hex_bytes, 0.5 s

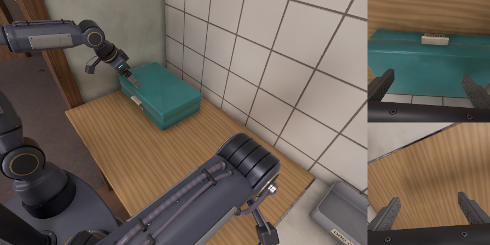R 128 459 211, 15 97 21, -90 22 -38, 93. L -202 476 724, 36 89 28, -61 0 79, 110. Base. Camera 670, 2 71 71, 100 -3 0

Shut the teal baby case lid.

7F98077F78008008000129D66DE5D884088785B0057FC800801
